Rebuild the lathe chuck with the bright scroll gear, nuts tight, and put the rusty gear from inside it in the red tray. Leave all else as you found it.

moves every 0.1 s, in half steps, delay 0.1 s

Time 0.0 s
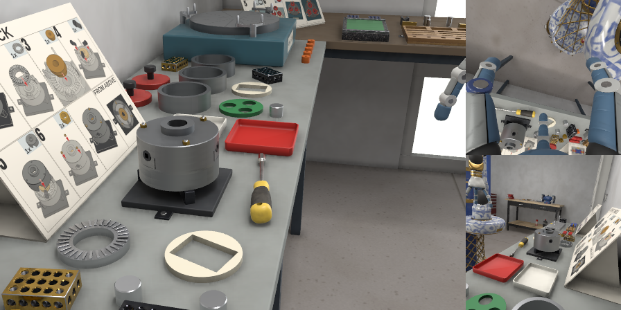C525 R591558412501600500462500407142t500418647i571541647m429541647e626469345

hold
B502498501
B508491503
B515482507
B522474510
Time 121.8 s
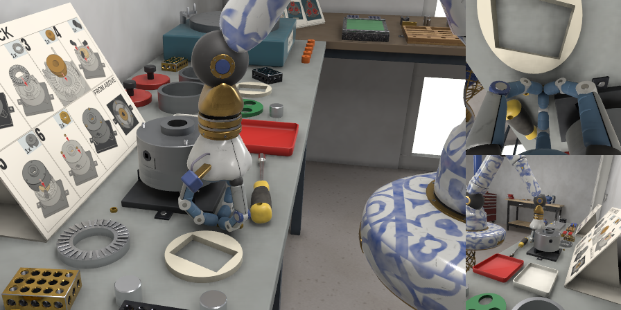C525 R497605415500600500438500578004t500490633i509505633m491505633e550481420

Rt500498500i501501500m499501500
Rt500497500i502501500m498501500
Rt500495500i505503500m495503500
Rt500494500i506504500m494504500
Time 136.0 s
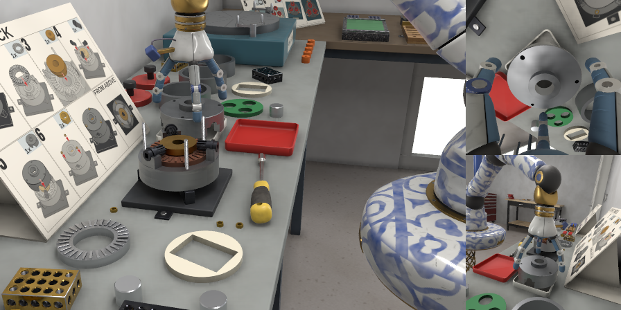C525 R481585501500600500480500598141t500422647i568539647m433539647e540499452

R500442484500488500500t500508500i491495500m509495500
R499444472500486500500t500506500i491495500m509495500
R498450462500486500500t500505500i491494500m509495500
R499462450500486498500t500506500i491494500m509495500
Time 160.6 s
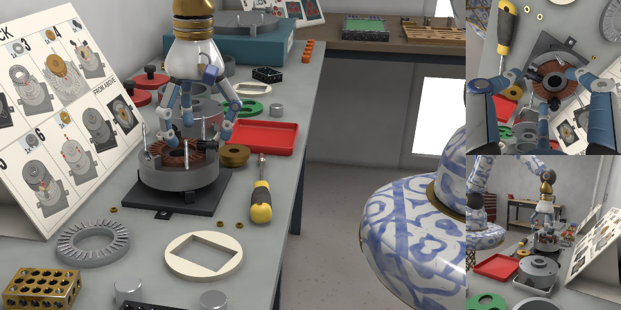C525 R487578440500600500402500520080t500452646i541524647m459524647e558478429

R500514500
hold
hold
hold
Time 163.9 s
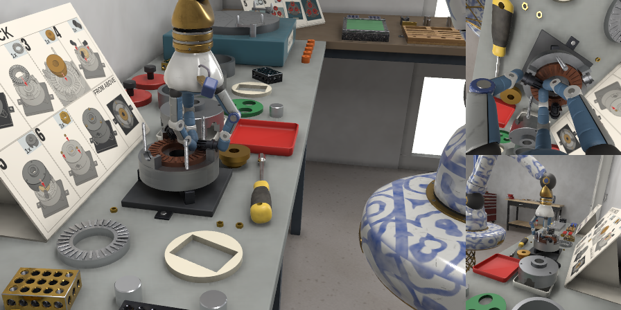C525 R487582441500600500402500520026t500455647i506503647m491505647e556479430

Rt500503500i496498498m504498498
Rt500508499i490494494m509495494
Rt500513498i484491489m515492489
Rt500514497i482490488m516491489
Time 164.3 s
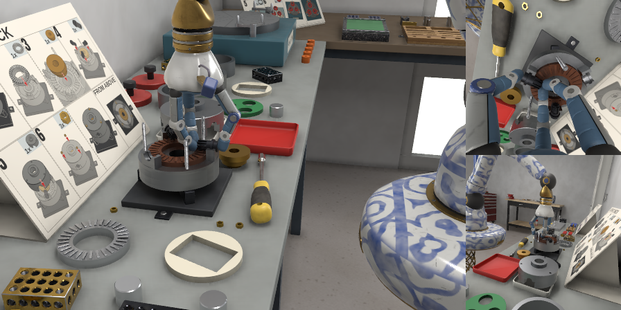C525 R487582441500600500402500520022t500456647i505502647m493503647e556479430

Rt500515497i482490488m516491489
R500496500
R500484500
R500470500
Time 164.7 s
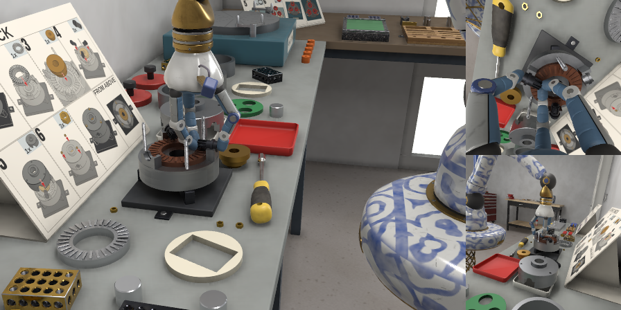C525 R487582440500600500402500520021t500457647i504502647m493502646e556479430

R500464500
R498462496
R491458475500508500500
R483458447500514500500
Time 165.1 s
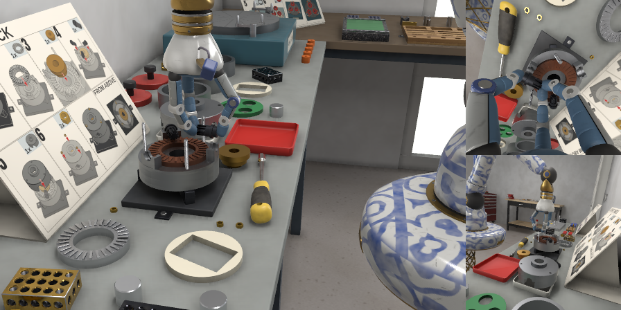C525 R487574440500600500402500520021t500457647i504502647m493502646e559478429

R474472422500518498500
R466490407500522498500
R464500401500520500500
R468504399498518500500
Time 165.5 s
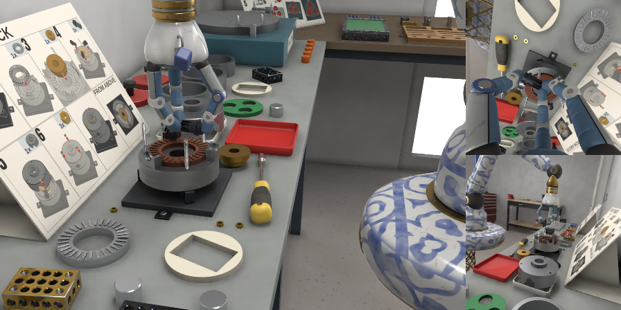C525 R481568425501600500406501533021t500457647i504502647m493502646e556478423

R467506397498518500500
R466512399500520500500e461522474
R468530407500522500500
R474552420498522502500
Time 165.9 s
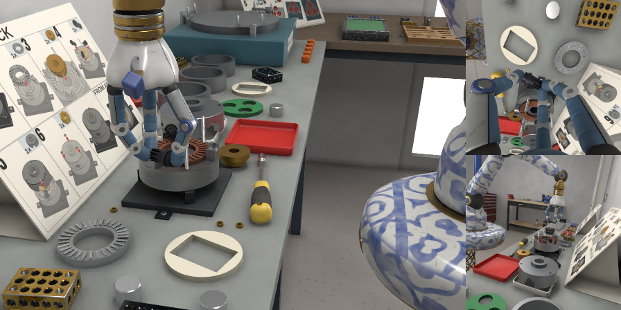C525 R473570402501600501412501547021t500457647i504502647m493502646e548482417

R482576443498522502500
R491592469498522502500
R495596488498520502500
R500588498500514502500
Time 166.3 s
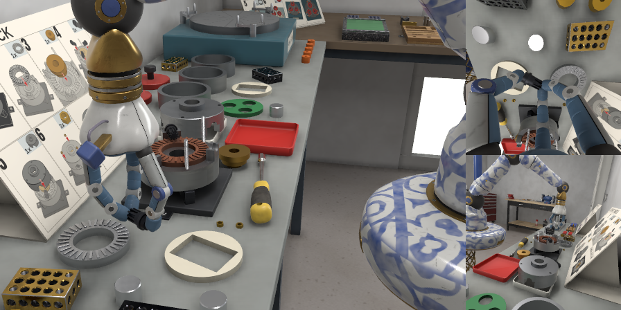C525 R469586389501600500421501561021t500457647i504502647m493502646e538489411

R500564504500508502500
R502538504
R502518502
hold
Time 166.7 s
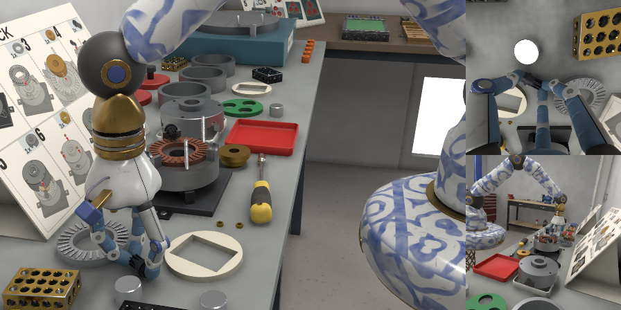C525 R469600388500600500426500567021t500457647i504502647m493502646e533494409

hold
Rt500511498i487493491m513494492
Rt500504500i495497498m504498498
Rt500499500i501500500m499500500
Rt500499500i501500500m499500500
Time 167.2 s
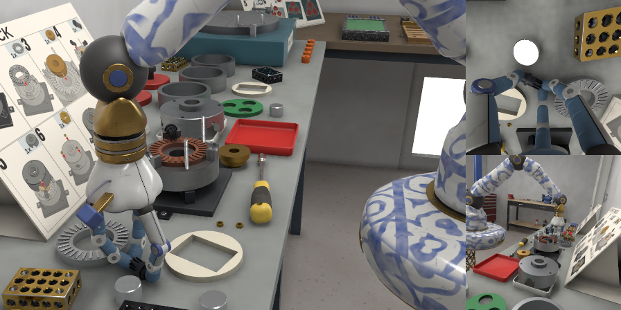C525 R469601388500600500426500567021t500457647i504503647m493503646e533494409

Rt500498499i502501499m499500499
R500500502t500498500i502501499m499501499
Rt500495500i506503500m494503500
Rt500490500i515509500m485510500
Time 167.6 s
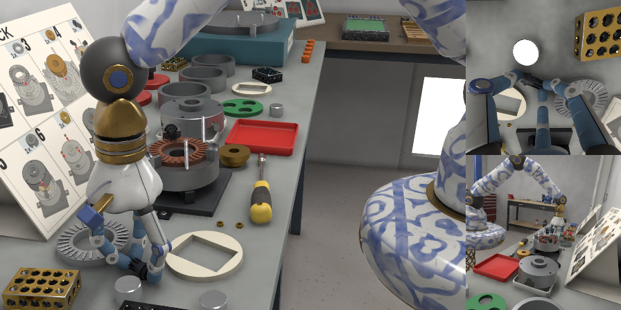C525 R469601388500600500426500567026t500454646i507504647m491504646e533495409

Rt500486500i523514500m476515500
Rt500488500i526515500m475515500
Rt500494500i520512500
Rt500501500m491506500
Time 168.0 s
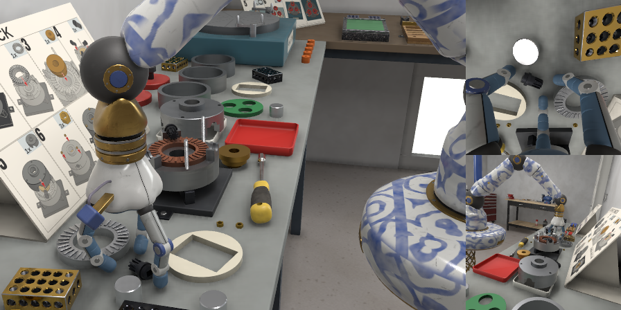C525 R469601389500600500426500567068t500440647i527516647m470517646e533494409

Rt500503500i505503500
Rt500504500
Rt500504500
Rt500504500
Rt500505500
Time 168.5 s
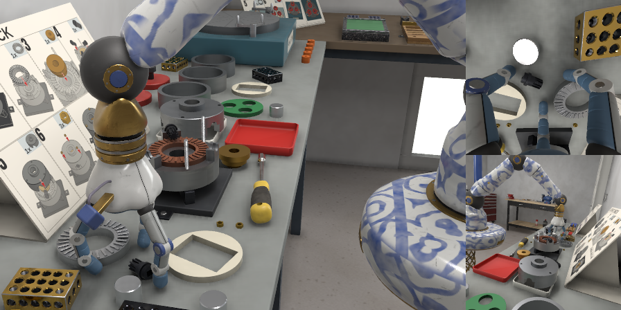C525 R469601389500600500426500567081t500444647i539523647m461522646e533494409

Rt500505500
Rt500505500
Rt500504500
Rt500504500
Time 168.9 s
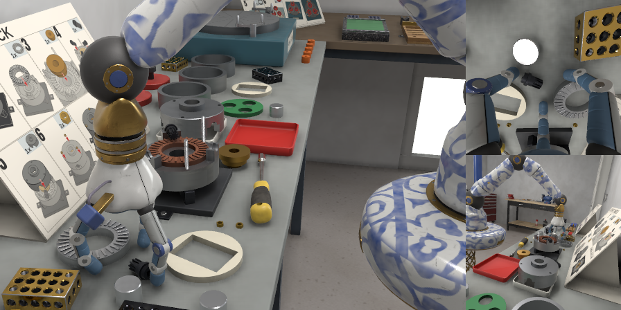C525 R469601389500600500426500567078t500449647i539523647m461522646e533494409

Rt500504500
Rt500504500
hold
hold
hold
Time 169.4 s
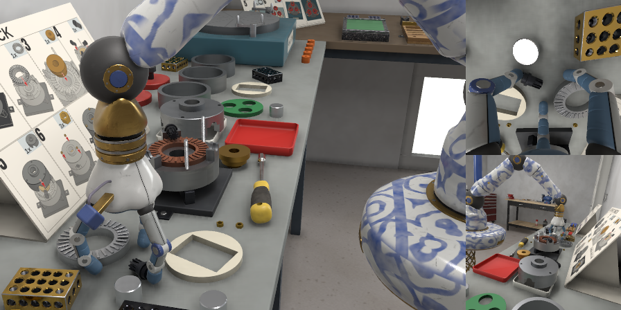C525 R469601389500600500426500567074t500455647i539523647m461522646e533494409

hold
R500480500
R500458500500496500500t500498500i503501500m497501500
R500436500500470500500t500497500m497502500
R500420502500442498500
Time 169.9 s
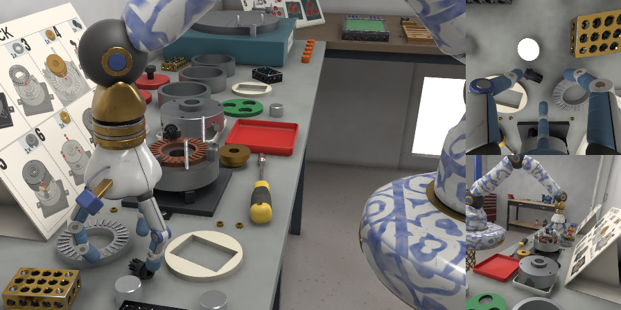C525 R469595389500600500423500563076t500454647i540523647m460523646e535493409

R502410516500422500500i501501500m499501500
R503412534500408500500
R508434563500406500500
R513458589500410500500
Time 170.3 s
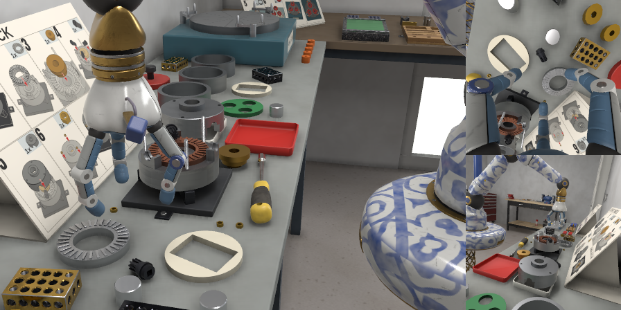C525 R469576394499600500400499506080t500452647i541524647m459524646e541487415

R514470601502414500500
R514474603502416500500
R514476603502416500500
R514476603502416500500
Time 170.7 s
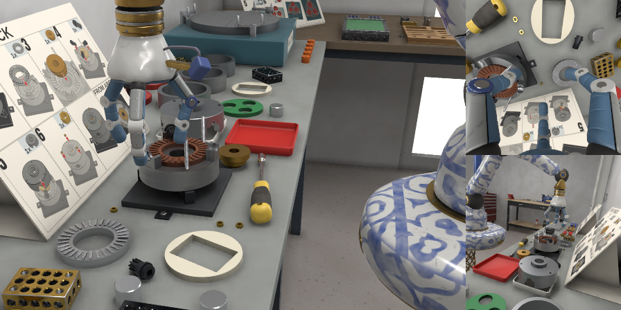C525 R473569416500600500418500443080t500452647i541524647m459524646e548483427

R514476601502416500500
R514478601502414500500
R514490597502410500500
R513508587502406500500
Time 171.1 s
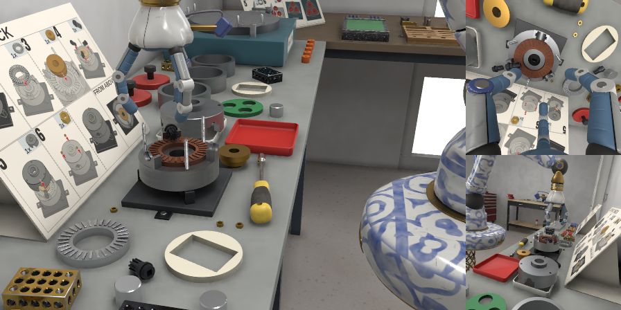C525 R476564438500600500470500405080t500452647i541524647m459524646e554482437

R508538556502412500500e503518548
R504564524502426500500
R501564506500456502500
R502552500500486502500
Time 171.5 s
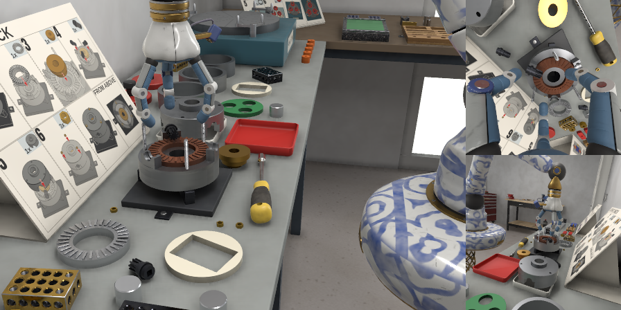C525 R478574449500600500530500405080t500452647i541524647m459524646e554485447

R502538500
R500526500
R500514498
R500502498500500500500
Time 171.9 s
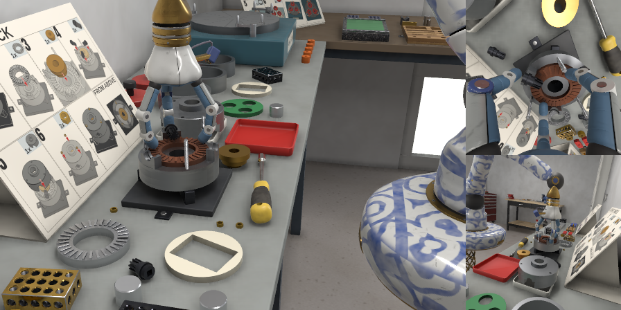C525 R478582449500600500532500405080t500452647i541524647m459524646e552487449

hold
R500500500
Rt500503500i498498500m502498500
R498498502t500505500i496497500m504497500
R498498502500502500500t500505500
R498498500t500505500i495498500m504498500
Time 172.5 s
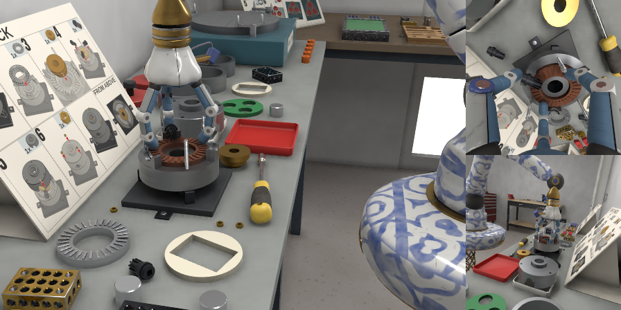C525 R478582449500600500532500405076t500454647i540523647m460523646e552488449

Rt500505500i495498500m504498500
Rt500501500i495498500m504498500
Ri495497500m504498500
Rt500499500i495497500m504498500
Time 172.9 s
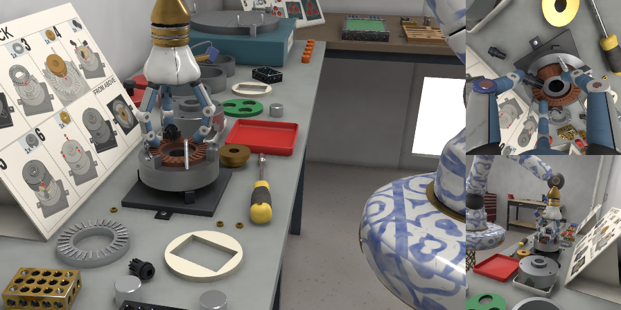C525 R477582449500600500531500405066t500458647i534520647m465520646e552488449

Ri495497500m504498500
Ri495497500m504498500
Ri495497500m504498500
Ri495497500m504498500
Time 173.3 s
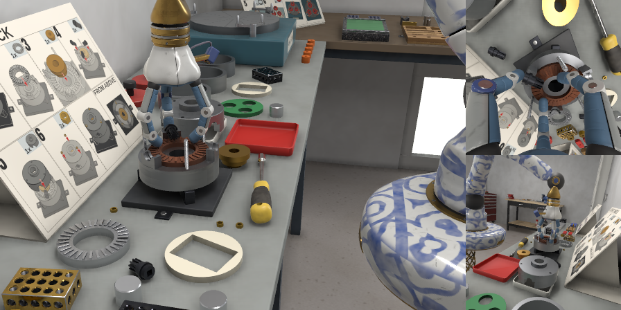C525 R477582449500600500531500405059t500457647i528517647m469518647e552488449

Ri495497500m504497500
Ri495497500m504497500
Ri495497500m504498500
Ri495497500m504498500
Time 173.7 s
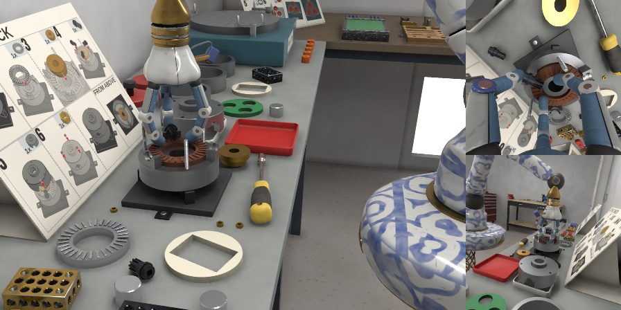C525 R477582449500600500531500405051t500456647i523513647m474515646e552488449

Ri495497500m504498500
Ri495497500m504498500
Ri495497500m504498500
Ri495497499m504498500
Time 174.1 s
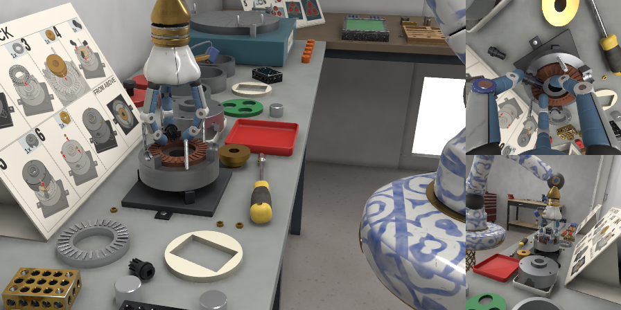C525 R477582449500600500531500405043t500456647i517510647m479512647e552488449

Ri495497499m504497500
Ri495497500m504497500
Rm504497500
Ri496497500m504498500
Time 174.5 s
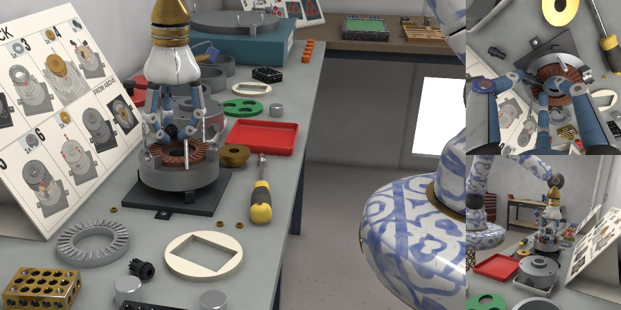C525 R477582449500600500531500405035t500456647i511507647m483510647e552488449

Ri495497500m505498500
Ri495497500m505498500
Ri500500499m505497500
Ri501500499m505497500
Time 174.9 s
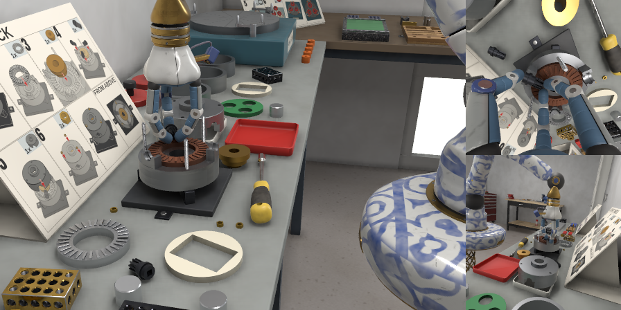C525 R477582449500600500531500405028t500456647i507504647m488507647e552488449

Rm505497500
Rm505497500
Rt500503499i497498498m503498498
Rt500509498i490494494m508495493
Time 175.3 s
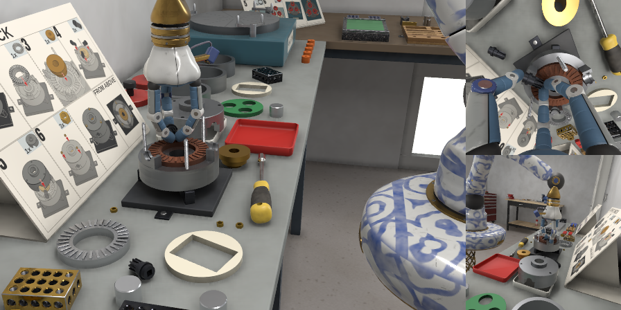C525 R477582449500600500531500405025t500456647i508505647m493505648e552488449

Rt500514497i485491490m514492489
Rt500515497i484491490m515491489
hold
R500498500
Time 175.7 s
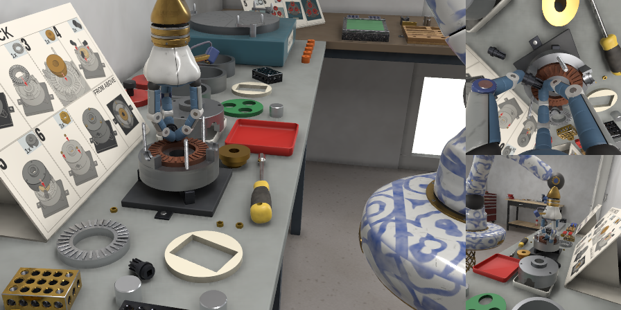C525 R477582449500600500531500405021t500458646i506503645m494504645e552488449

R500484500
R500470500
R502464500
R500462498
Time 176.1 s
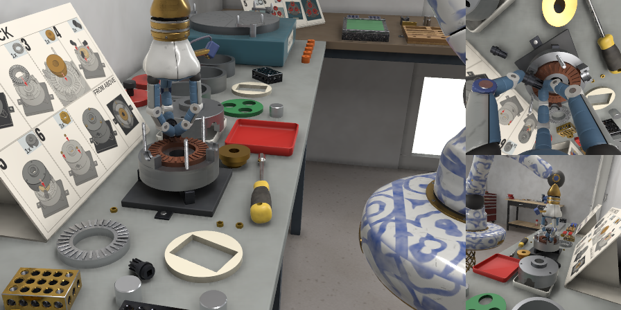C525 R477578449500600500531500405021t500458647i505503645m494503645e553487448

R498458484500502500500
R497456468500512500500
R497468468500548498500
R500484476498586498500
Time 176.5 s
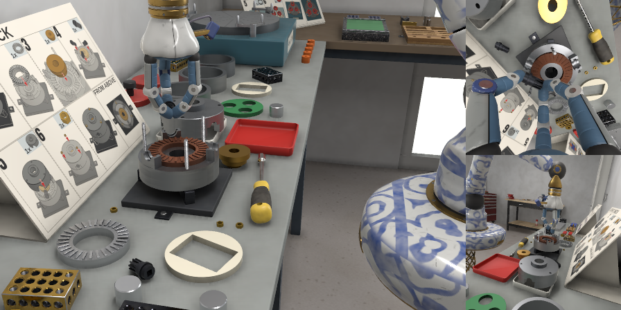C525 R477569445499600500527500404021t500458647i505503645m494503645e555484445

R498492476498600498500
R497492474500602498500
R497492472500602498500
R499492472500602500500
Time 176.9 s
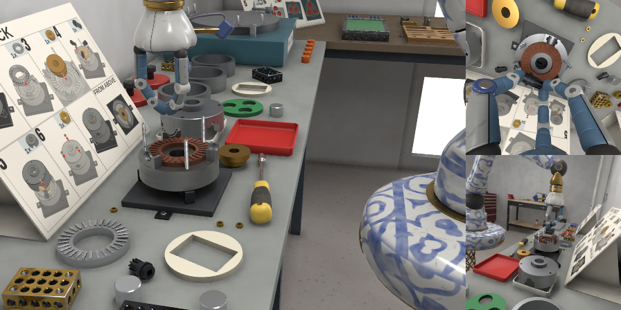C525 R477567440500600500458500409021t500458647i505503645m494503645e554482438

R499492470500604500500
R497494466498604498500
R496494464498602498500
R498494464500602500500
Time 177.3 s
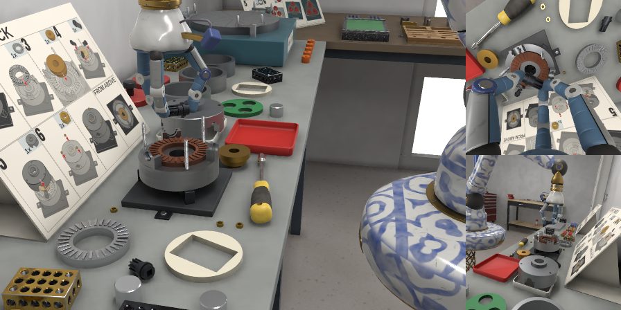C525 R476565433500600500406500467021t500458647i505503645m494503645e553481431

R498496464500602500500
R497498466500602498500
R497500468500604498500
R499502472500604500500e498498484
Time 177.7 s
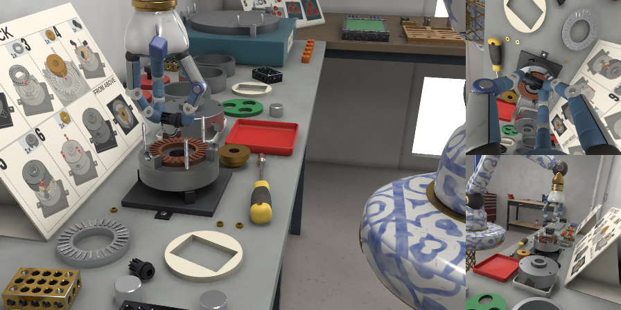C525 R475564425500600500410500544021t500458647i505503645m494503645e553480425

R499504474500602500500
R498508476498602500500
R498512476498602500500
R500518476500592500500
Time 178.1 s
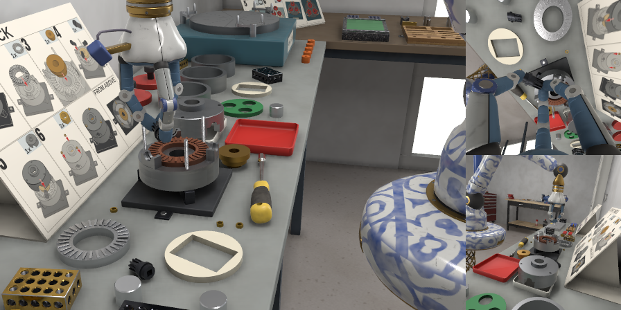C525 R475566419500600500468500595021t500458647i505503645m494503645e552480421

R499542472500556500500
R499570470500520500500
R500588480
R501594492
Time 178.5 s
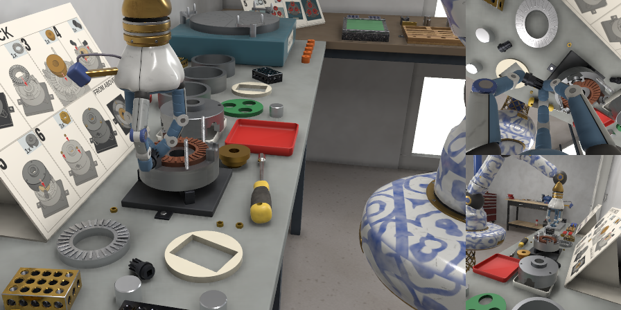C525 R475576413500600500513500599021t500458647i505503645m494503645e549482417

R500592500
R500584502
R502560500
R502536500
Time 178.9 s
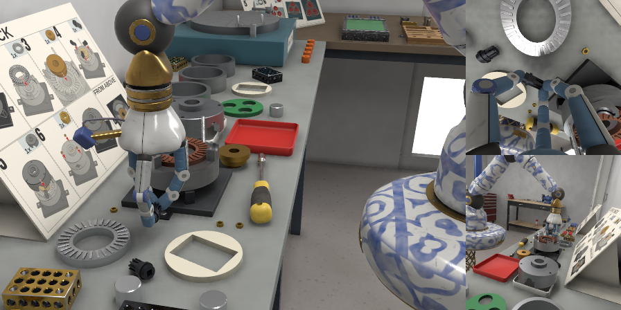C525 R474596412501600500513500599021t500458647i505503645m494503645e540488416

R502516500
R500504500
hold
hold
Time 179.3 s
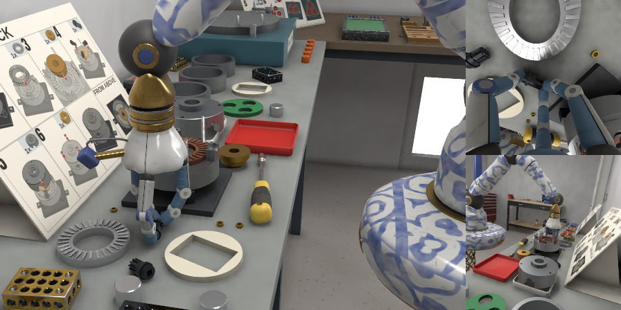C525 R475601412500600500512500599021t500458647i505503645m494504645e538489416

Rt500507499i493496496m508495496
Rt500501500i499500500m501500500
Rt500499500i501500500m499500500
Rt500498500i501500500m499500500
Rt500498500i502500499m498500499
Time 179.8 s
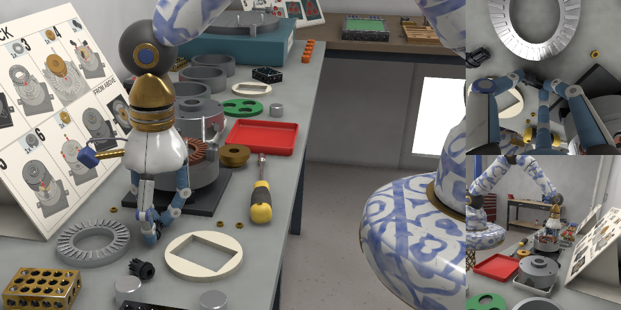C525 R475601412500600500512500599024t500457647i506505646m493505646e538489416

Rt500498500i502501499m498501499
Rt500492500i512506500m489506500
Rt500487500i522512501m479512501
Rt500486500i528516501m472516501
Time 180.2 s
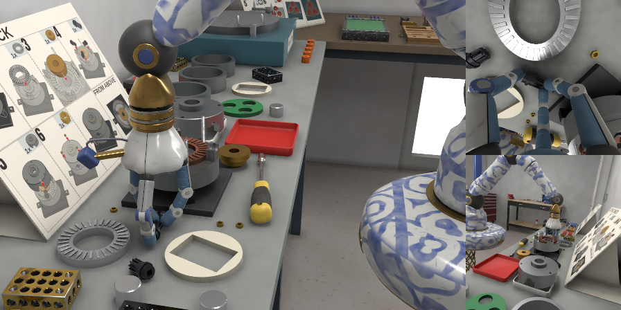C525 R475601412500600500512500599031t500453647i510506645m489506646e538489416

Rt500492500i522513501
Rt500499500
Rt500503500
Rt500504500
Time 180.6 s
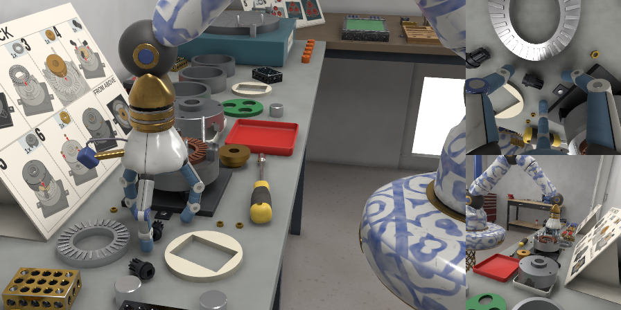C525 R475601412500600500512500599081t500441647i537521647m463521647e538489416

Rt500504500
Rt500504500
Rt500504500
Rt500504500
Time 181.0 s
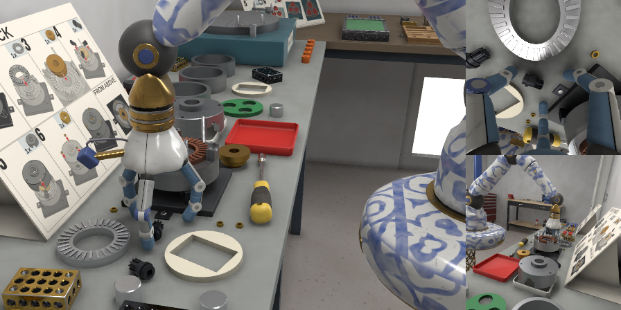C525 R475601412500600500512500599080t500446647i539522647m461522647e538489416

Rt500505500
Rt500505500
Rt500505500
hold
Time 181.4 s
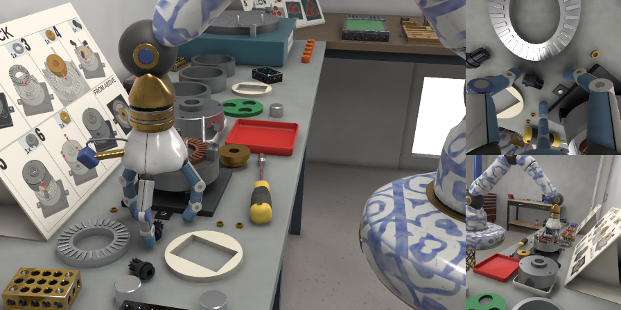C525 R475601412500600500512500599076t500451647i539522647m461522647e538489416

hold
hold
hold
R500480500
R500460500t500498500i503501500m497502500
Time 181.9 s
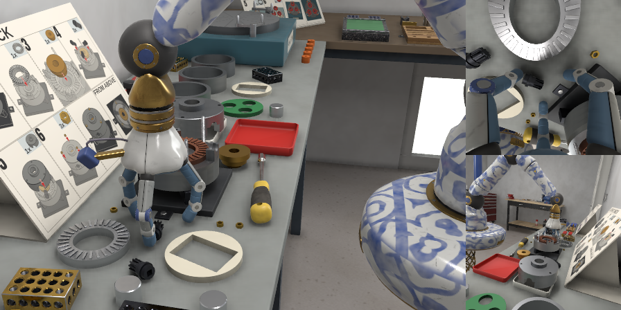C525 R475600412500600500512500599074t500454647i539522647m461522647e538489416

R500442500500488500500t500492500i508504500m492504500
R500428500500476500500t500487500i512507500m488507500
R500416500500470500500t500488500i511506500m489506500
R500410504500466500500
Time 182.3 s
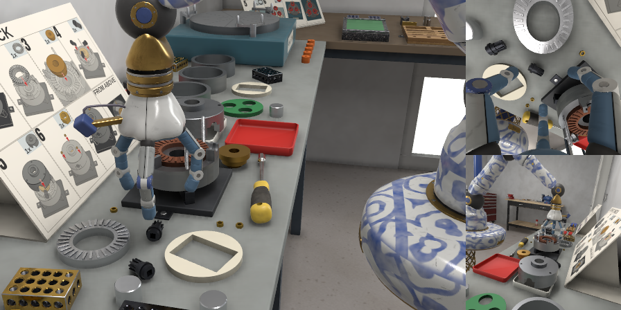C525 R475586412499600500500500600094t500444647i548527647m453527647e544485417

R502414520500460498500
R506426540500458498500m499501500
R511452565500460500500
R515476585502462500500
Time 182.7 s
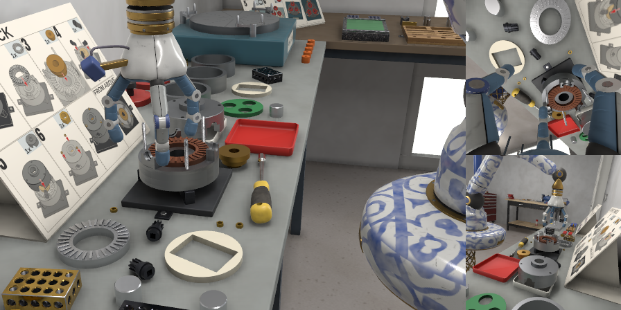C525 R476569418500600499470500595104t500440647i552529647m448530647e551480420

R515488593502462500500
R515496589500464498500
R513518571500464498500
R509540549502466500500e495508531
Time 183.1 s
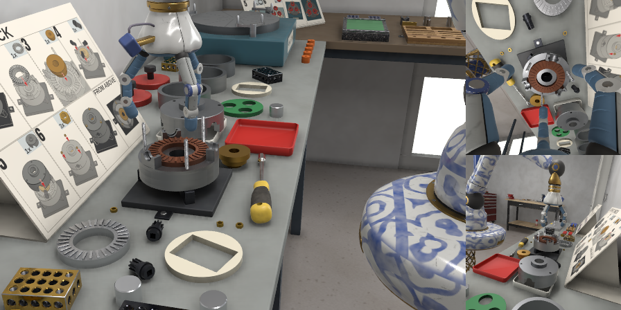C525 R479567437500600499444501583104t500440647i552529647m448530647e555479426

R505548526502480500500e490510521
R501546508
R500546500
R500546500
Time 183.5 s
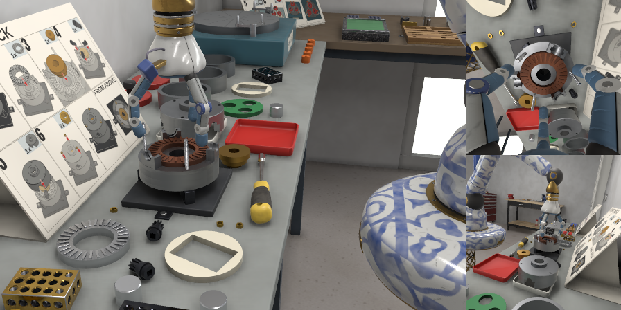C525 R480577442501600500434501575104t500440647i552529647m448530647e552481431

R500538500500500502500
R502528498
R502512500
hold
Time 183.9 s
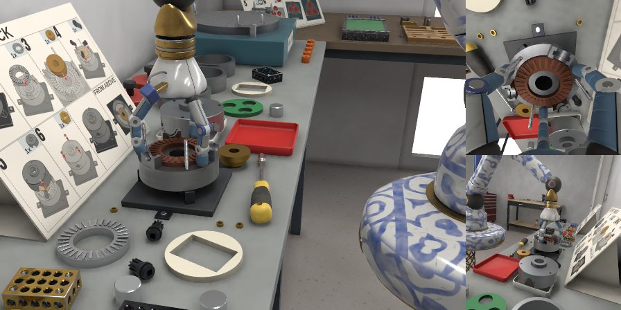C525 R480585442500600500434500575104t500440647i552529647m448530647e550483431

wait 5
Rt500506500i496498500m504497500
hold
R500502500
Ri500501500m505497501
